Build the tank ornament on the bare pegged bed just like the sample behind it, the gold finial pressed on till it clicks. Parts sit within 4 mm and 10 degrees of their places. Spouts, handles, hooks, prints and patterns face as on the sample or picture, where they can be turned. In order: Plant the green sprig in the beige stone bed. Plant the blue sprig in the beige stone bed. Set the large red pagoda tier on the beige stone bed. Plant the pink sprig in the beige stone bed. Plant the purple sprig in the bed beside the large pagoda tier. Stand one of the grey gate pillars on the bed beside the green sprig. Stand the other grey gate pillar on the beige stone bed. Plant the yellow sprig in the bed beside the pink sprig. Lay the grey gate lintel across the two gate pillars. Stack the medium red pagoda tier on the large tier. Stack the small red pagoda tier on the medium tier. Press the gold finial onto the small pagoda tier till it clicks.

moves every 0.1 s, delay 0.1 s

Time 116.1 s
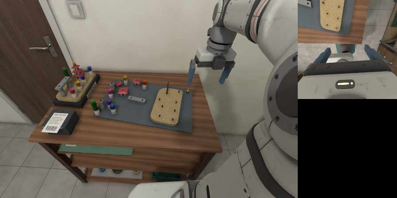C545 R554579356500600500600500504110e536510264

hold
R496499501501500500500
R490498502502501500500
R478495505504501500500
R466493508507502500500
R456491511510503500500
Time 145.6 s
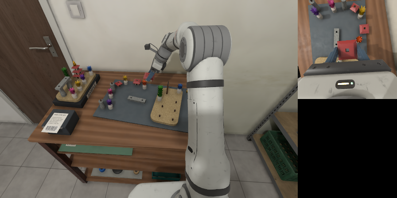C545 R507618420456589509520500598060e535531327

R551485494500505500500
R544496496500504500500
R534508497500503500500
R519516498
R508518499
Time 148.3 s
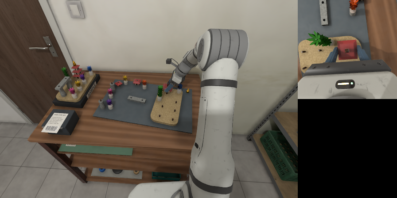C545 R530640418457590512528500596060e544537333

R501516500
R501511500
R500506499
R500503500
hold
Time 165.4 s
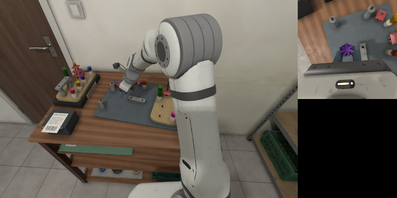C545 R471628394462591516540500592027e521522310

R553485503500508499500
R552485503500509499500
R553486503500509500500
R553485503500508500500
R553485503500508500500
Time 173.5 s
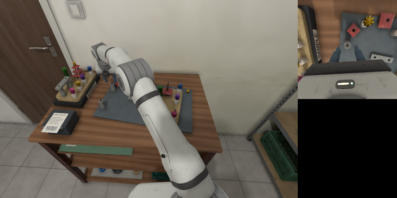C545 R442635429500598521600500499045e490560339

hold
R500505501
R500512501
R500521502
R501526503
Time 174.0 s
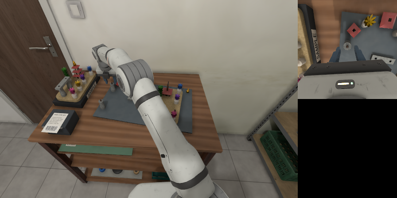C545 R442640430500598521600500499045e490562340

R501529503
R500528503
R500522502
R500516502
R500509501
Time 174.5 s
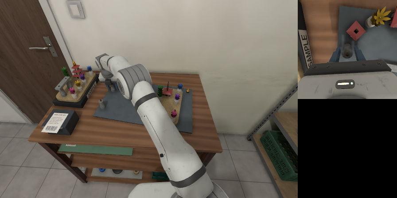C545 R443653431500598521600500499045e488568342

hold
hold
R500500499500500500460
R500500500500500500460
R500500500500500500460
R500499500500500500461
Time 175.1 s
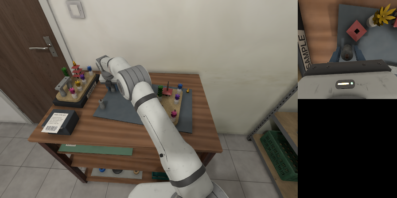C545 R443654431500598521600500499035e488568342

hold
hold
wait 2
R501493499
R502484499
R507472496
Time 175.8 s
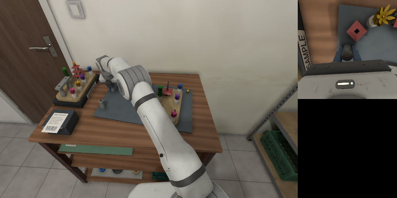C545 R443652431500598521600500499029e489567342

R515465492
R528466486
R538472480
R545479476
R548482475
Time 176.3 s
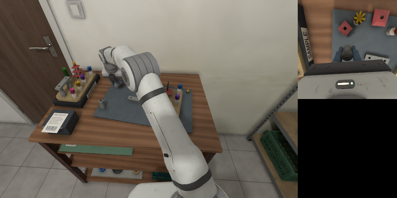C545 R455637425500598521600500499029e499547333

R548484475
R548485475
R548485475
R548484475
R548484475
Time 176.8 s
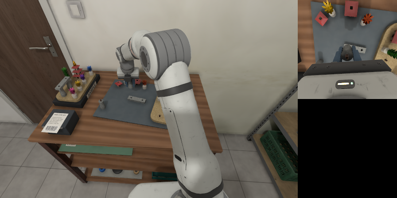C545 R480629412500598521600500499029e513529320

R548485475
R548485475
R548485475
R548487475
R547493476
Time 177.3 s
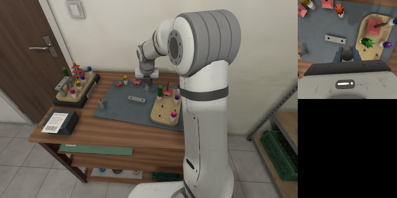C545 R504622399500598521600500499029e526519305

R542510479
R534527482
R520542489
R509547495
R502541499
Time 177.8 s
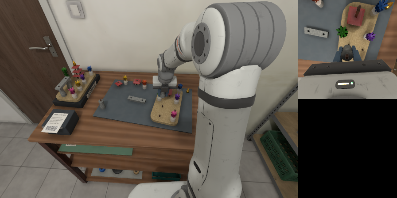C545 R521633390500598521600500499029e530519306

R500529500
R500515500
R500506500
hold
hold
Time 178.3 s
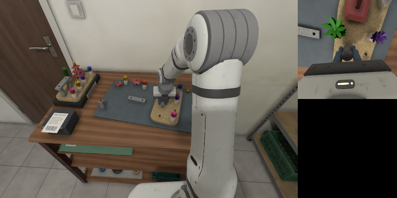C545 R521644390500598521600500499029e530521311

R500501500
R500503500
R500505500
R500506499
R500506500
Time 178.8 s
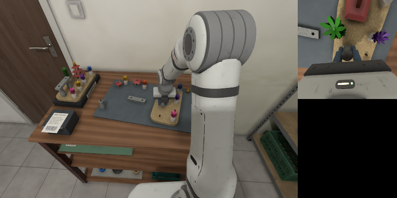C545 R521646390500598521600500499029e530522312

R500506500
R500506500
R500505499
R500503500
hold
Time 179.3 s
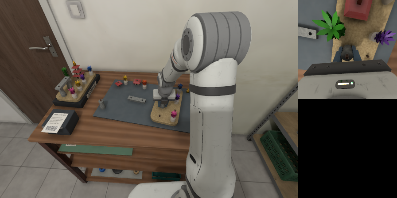C545 R521649390500598521600500499029e529523314

hold
R500500500
hold
hold
R500500500500500500513
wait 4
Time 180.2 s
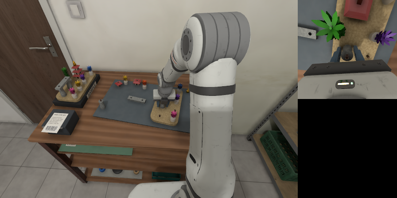C545 R521649390500598521600500499042e529523314

hold
R500496499
R500490498
R500478497
R499464496
R494454496500498500500
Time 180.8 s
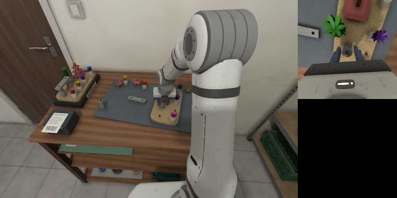C545 R521640389500598521600500499042e530520308

R485451495500496500500
R471461496500493500500
R457475499500489500500
R448491501500486500503
R445501503500486500500
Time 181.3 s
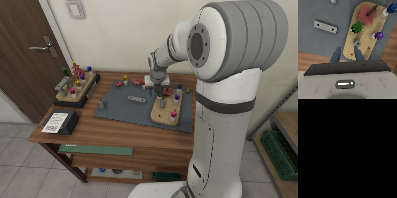C545 R505624388497598521599500514042e527516299

R445506502500486500500
R445507502500485501500
R445507502500485501500
R444507502500485501500
R444507502500486501500
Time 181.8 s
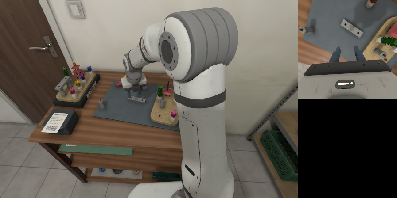C545 R476627389492598519592500539045e516521306

R444507502500486501500
R445507503500485500500
R445507503500485500500
R445507502500486501500
R446506501500486501500
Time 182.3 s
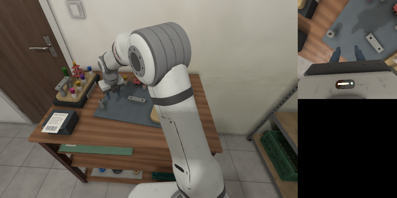C545 R448631391487598516579500561045e502529313

R456508502500488501500
R472511502500493500500
R487510501500497500500
R495506500
hold
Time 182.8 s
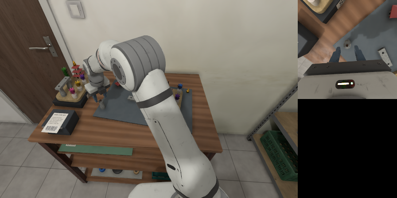C545 R434635391486598515572500570045e494535317

hold
hold
hold
R500505501
R500512501
R499521501
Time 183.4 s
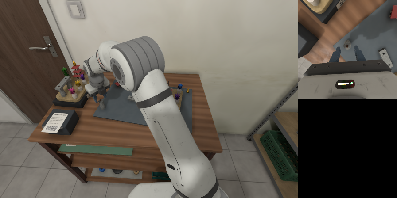C545 R434638392485598515572500570045e494536318

R498526501
R498529502
R498529502
R499523502
R499516501
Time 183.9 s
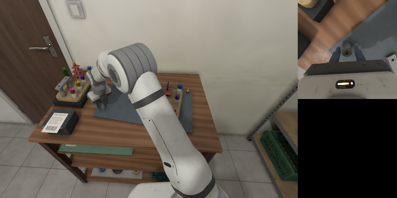C545 R433651393486598515572500570045e490542322

R499508501
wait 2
R500499499500500500460
R500500500500500500460
R500500500500500500460
hold
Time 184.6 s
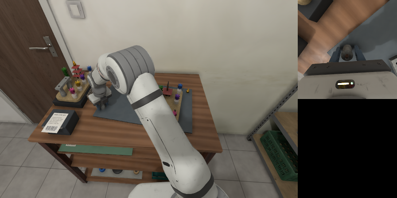C545 R433654393486598515572500570039e489543323

R501499500500500500465
hold
hold
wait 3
R501494499
R504488498
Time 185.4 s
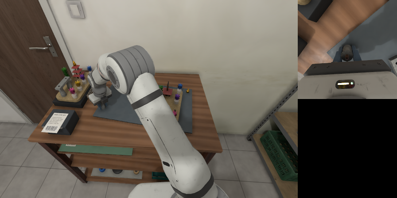C545 R433653393486598515572500570028e490543323

R515485496500498501500
R528486493500497500500
R541489490500496500500
R549492488500496500500
R552495487500495500500
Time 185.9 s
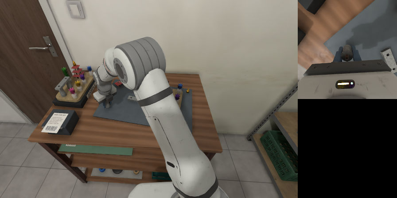C545 R446647390484598514569500573028e500533318

R552495487500495499500
R551495487500495499500
R552495487500496499500
R552495487499496500500
R552495487499495500500
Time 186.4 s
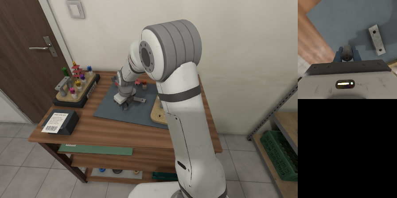C545 R472645383483598513562500578028e514524312

R552495487500495499500
R551495487500495499500
R551495487500496499500
R551495488500496500500
R550496488500496500500
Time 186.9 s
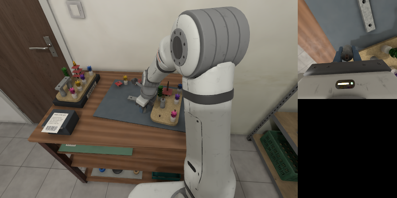C545 R499642376482598512556500583028e527518304

R546497489499496499500
R532502492500497499500
R517507496
R505507499
R501504500
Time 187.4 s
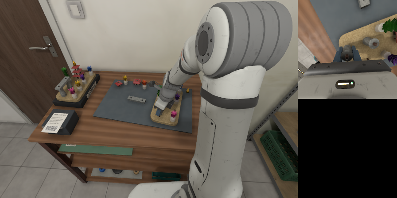C545 R516643372482598511551500586028e532517302

hold
hold
hold
R500501500
R500503500
R500505500
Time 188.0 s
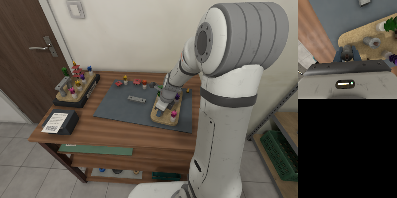C545 R516644372482598511551500586028e532517303

R500506500
R500506500
R500506500
R500506500
R500506500
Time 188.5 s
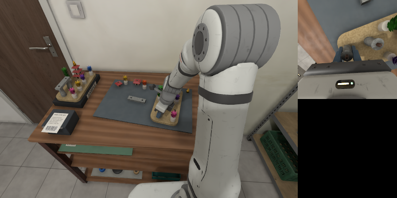C545 R516647372482598511551500586028e532518306

R500504500
R500502500
hold
hold
R500500500500499500514
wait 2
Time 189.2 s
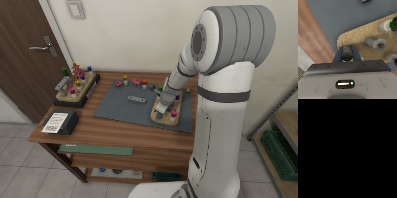C545 R515649372482598511551500586028e532519307

hold
hold
hold
R501496500
R501489499
R502476499
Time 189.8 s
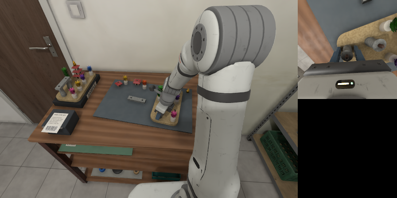C545 R516648372482598511551500586042e532518305

R503461498
R500452504
R493451513500499501500
R483462527500497502500
R475479539501496503500
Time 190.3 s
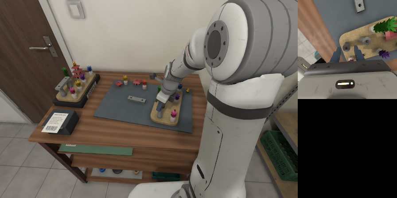C545 R514627376481598511550500587042e533514295

R469496546501495504500
R467505549502495504500
R467508549502495504500
R467508548502496504500
R467508548502496504500
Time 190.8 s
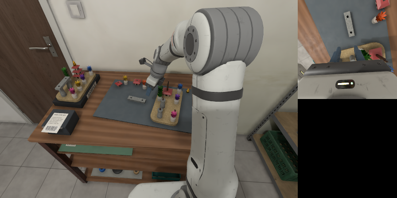C545 R499626399474596511542501591042e527523315

R467508548502495504500
R467508548502495504500
R467508548502496504500
R467508548502496504500
R466508549502495504500
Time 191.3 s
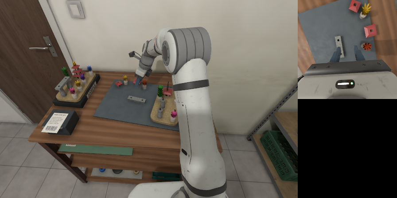C545 R483630423468594511535501594042e519540335

R467508549502495504500
R468508548503496504500
R472509540502497504500
R480512527502498503500
R489511514
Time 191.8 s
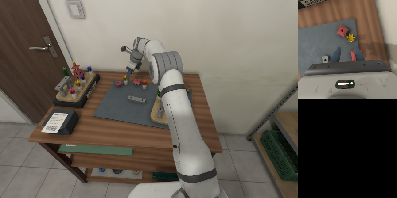C545 R467634446461592511528501596042e513565351

R496506505
R499502501
R500501501500500500500
hold
hold
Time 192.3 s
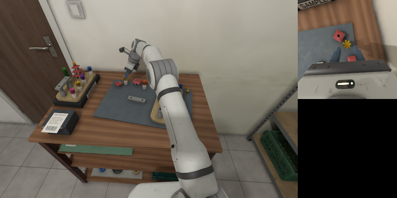C545 R465637448461591511527500596042e512568353

hold
R499506500
R497515500
R495526501
R493531502
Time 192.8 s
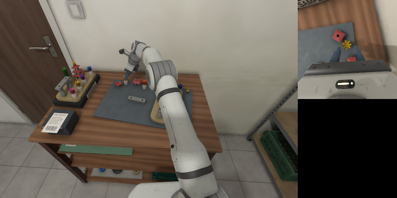C545 R464643448461591511527500596042e511570353

R494530502
R495524501
R497514500
hold
R499501500
